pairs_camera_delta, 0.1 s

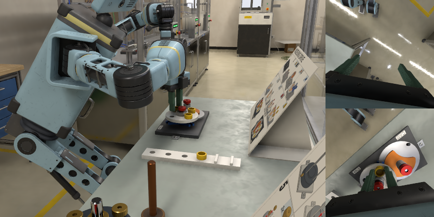R 47 -7 1130, 2 94 33, 66 -26 71, 28. L 14 -271 1578, 1 95 33, -6 -33 94, 110. Base. Camera 422, -1 -95 -32

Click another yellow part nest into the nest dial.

R: position x=+0 y=-3 z=-1 rotation rx=-0.6 ry=+0.1 rz=-0.3 grip=+10 | L: position x=+0 y=+0 z=+0 | base forward=+0 left=+0 turn_left=+0.0
